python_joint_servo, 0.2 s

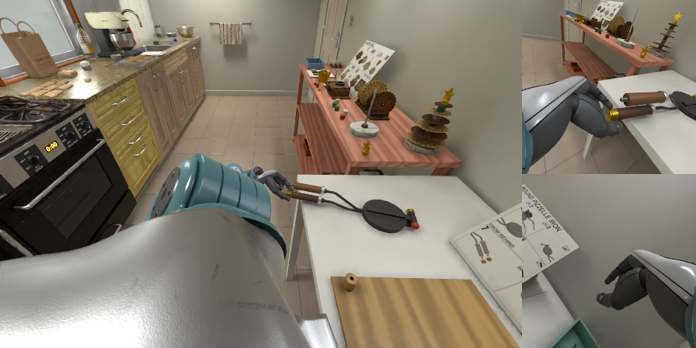R joints 51 24 -8 111 30 -80 8, 624 -241 290, 49 11 -87, 84 19 50, 12, tips 15 28 124, 15 67 126, 6 44 74. L joints -30 22 58 97 86 -44 19, 285 601 26, 70 -42 -58, -45 -89 9, 20, tips 16 -22 124, 16 -71 126, 6 -43 73. Torso joints 276. Base. Head 80 39. Camera 96 84 543, 14 77 -62, 98 -18 0
right.servo_j([0.889, 0.423, -0.135, 1.939, 0.528, -1.391, 0.146])
right.gripper.move(0.012)
right.move_thumb(0.015, 0.028, 0.124)
right.move_index(0.015, 0.067, 0.126)
right.move_middle(0.006, 0.044, 0.074)
left.servo_j([-0.526, 0.384, 1.008, 1.701, 1.496, -0.773, 0.339])
left.gripper.move(0.020)
left.move_thumb(0.016, -0.022, 0.124)
left.move_index(0.016, -0.071, 0.126)
left.move_middle(0.006, -0.043, 0.073)
torso.move(0.276)
base.move(0.000, 0.000, 0.000)
head.move(1.390, 0.674)

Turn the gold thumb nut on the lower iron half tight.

right.servo_j([0.889, 0.422, -0.136, 1.938, 0.527, -1.391, 0.146])
right.move_thumb(0.015, 0.028, 0.125)
right.move_index(0.016, 0.067, 0.126)
left.servo_j([-0.570, 0.630, 0.971, 1.532, 1.557, -1.049, 0.727])
left.move_index(0.015, -0.071, 0.125)
left.move_middle(0.006, -0.044, 0.074)
head.move(1.389, 0.675)
